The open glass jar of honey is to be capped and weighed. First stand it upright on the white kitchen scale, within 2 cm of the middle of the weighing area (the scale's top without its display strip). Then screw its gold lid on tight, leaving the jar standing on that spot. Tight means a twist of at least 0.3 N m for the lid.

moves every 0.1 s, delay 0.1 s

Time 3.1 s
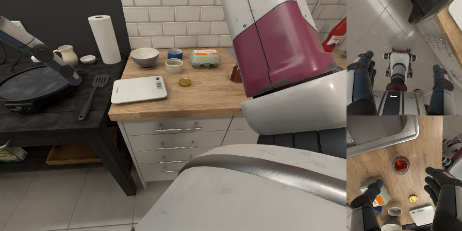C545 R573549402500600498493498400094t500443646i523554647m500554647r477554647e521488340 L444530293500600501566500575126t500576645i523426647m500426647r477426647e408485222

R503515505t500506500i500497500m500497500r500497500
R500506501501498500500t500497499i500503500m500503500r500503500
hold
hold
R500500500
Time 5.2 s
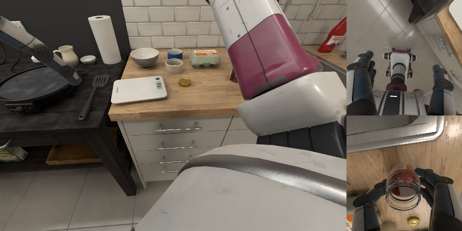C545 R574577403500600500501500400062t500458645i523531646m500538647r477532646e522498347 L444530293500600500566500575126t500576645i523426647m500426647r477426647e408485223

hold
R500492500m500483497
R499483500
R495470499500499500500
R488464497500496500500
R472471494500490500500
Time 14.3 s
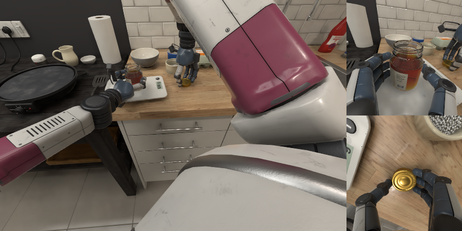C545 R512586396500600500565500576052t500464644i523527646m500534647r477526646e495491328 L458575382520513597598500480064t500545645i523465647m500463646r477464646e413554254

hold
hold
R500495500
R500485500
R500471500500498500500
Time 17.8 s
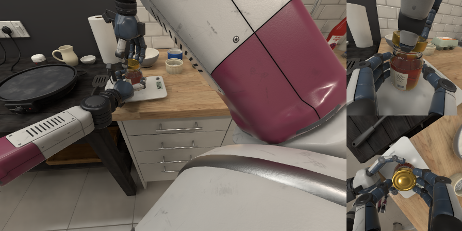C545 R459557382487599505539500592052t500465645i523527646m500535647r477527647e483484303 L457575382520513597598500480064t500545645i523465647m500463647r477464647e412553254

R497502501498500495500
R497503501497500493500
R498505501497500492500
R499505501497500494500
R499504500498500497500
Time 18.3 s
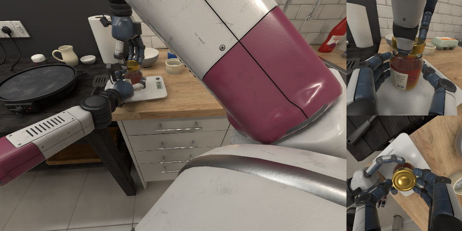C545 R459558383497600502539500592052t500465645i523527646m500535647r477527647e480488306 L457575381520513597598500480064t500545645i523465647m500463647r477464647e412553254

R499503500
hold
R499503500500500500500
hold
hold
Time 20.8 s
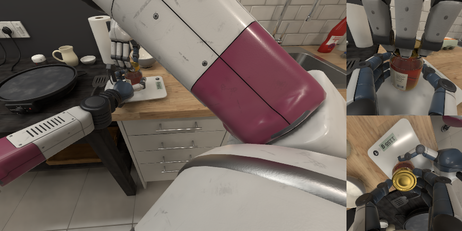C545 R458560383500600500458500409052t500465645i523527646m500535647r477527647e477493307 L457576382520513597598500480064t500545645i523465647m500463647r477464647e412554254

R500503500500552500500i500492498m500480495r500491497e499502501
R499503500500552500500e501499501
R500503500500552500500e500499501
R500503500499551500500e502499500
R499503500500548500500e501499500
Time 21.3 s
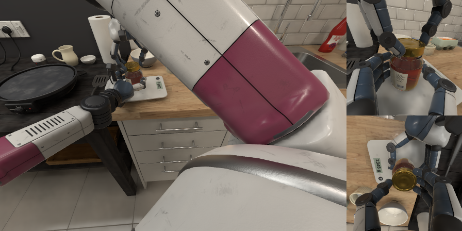C545 R459560383500600500402500483052t500465645i523527646m500534647r477526646e477492306 L457575381520513597598500480064t500545645i523465647m500463647r477464647e412553254

R499502500500543500500
R499502500500533500500e500501501
R500502500500524500500
R500502501500514500500e502498501
R500502501500506500500 Li500516496m500516497r500516497
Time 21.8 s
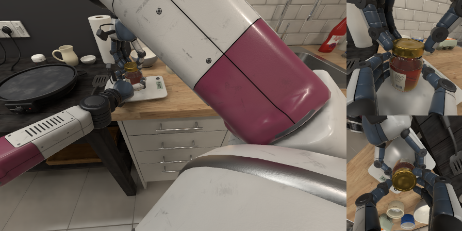C545 R459559383500600500412500548052t500464645i523526646m500534646r477527646e477492306 L458575381521513597598500479063t500543644i523464647m500463647r477463647e412553254

hold
hold
R500501501500500500500t500519496i500495500m500485498r500493499 Lt500482498i500512497m500512498r500512498
R500499501500499500500t500506499i500498500m500495500r500498500 L500500501t500494500i500504500m500504500r500504500
Rt500499500i500501500m500501500r500501500 Lt500501500i500499500m500499500r500499500
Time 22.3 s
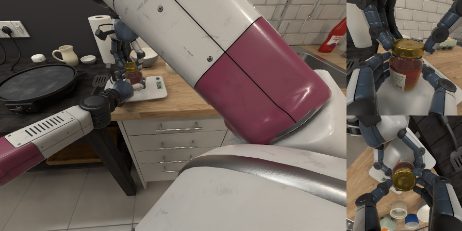C545 R459560383500600500414500551052t500464645i523526646m500534647r477527646e478491306 L458575382521513597598500478063t500543644i523465647m500463647r477463647e412553254

R500498500t500498500i500502500m500502500r500502500 L499500499t500502500i500498500m500498500r500498500
R500490500t500497500i500503500m500503500r500503500 L498499492t500503500i500497500m500497500r500497500
R500480500500500500500t500496500i500504500m500504500r500504500 L496497483t500504500i500496500m500496500r500496500
R500470500t500492500i500514500m500508500r500513500 L494494473t500512500i500485499m500487500r500486500
R500465500t500494500m500505500r500513500 L494493467t500510500i500485499m500487499
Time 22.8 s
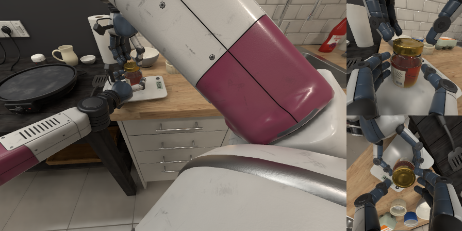C545 R459555383500600500414500550059t500461645i523530646m500538647r477530646e479490306 L457574378520513597598500480070t500547644i523461647m500460647r477460647e409552252

R500462500 L493492462t500505500i500489499m500490499r500490499e472495474
R500462500 L492491460
R500468500 L492492465
R500476500 L495495474
R501487501 L498498486
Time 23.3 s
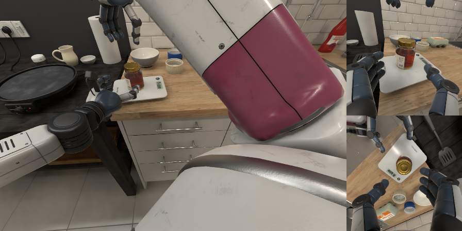C545 R459536383500600501413500550070t500455645i523542646m500543647r477542646e483486307 L453570359520513597598500480090t500555645i523447647m500447646r477447647e395548239

R500496500 L499499495
hold
hold
hold
hold
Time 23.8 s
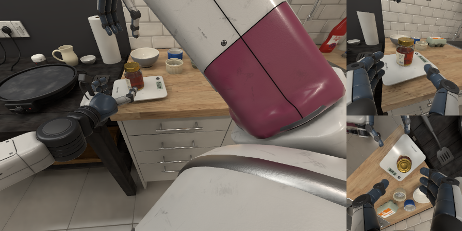C545 R459532383500600500414500550070t500455645i523542646m500543647r477543646e484485308 L452569355520513597598500480090t500554645i523447646m500447646r477447646e393548236

hold
hold
hold
hold
hold
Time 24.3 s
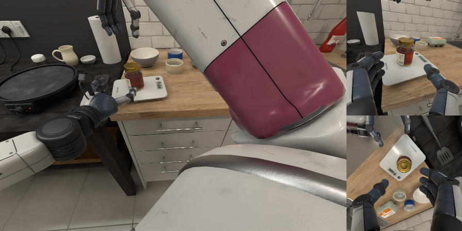C545 R459532383500600500414500550070t500455645i523542646m500543647r477543646e484486308 L452569355520513597598500480090t500554645i523447646m500447646r477447646e393548236

done
